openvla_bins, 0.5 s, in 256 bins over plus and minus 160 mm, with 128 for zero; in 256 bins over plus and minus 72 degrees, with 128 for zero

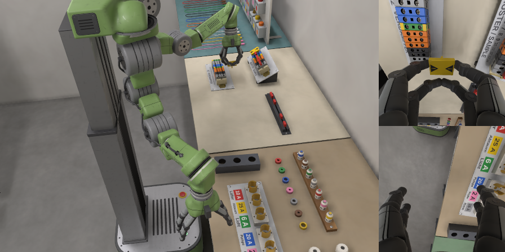R 44 293 1061, 7 75 65, 95 -25 18, 126, tips 18 -74 147, 18 74 147, -18 74 147, -18 -74 147. L 215 -317 1804, 9 87 48, 99 -12 2, 39, tips 19 27 146, 18 -28 146, -18 -5 140, -18 5 140. Base. Camera 1057, -7 -76 -65

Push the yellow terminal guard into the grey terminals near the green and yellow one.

128 127 128 128 128 128 255 128 128 128 128 128 128 128 128 128 128 128 128 82 89 194 128 128 128 49 128 128 128 128 128 128 128 128 128 128 128 128 128 128 128
